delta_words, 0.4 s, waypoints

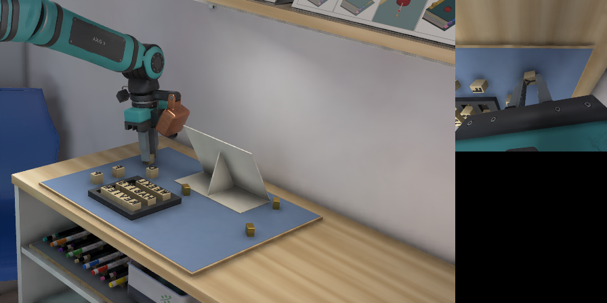R -139 677 1680, 12 99 -7, 52 0 86, 21. Camera 1490, 3 36 93, 100 -7 0

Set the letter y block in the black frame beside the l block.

R up 12 close 21
